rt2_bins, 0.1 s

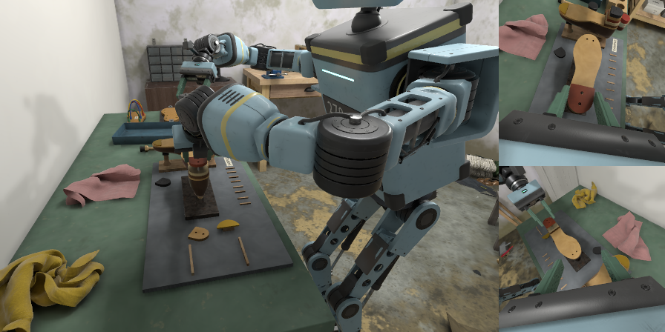R 523 -246 275, 37 65 -66, 87 -49 -1, 71. L 530 26 182, 1 -64 -77, -100 -2 1, 46. Base. Camera 574 749 501, -22 -87 -44, -97 24 1

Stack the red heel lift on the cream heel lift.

0 128 128 128 128 128 128 91 128 128 128 128 128 128 170 128 128 128
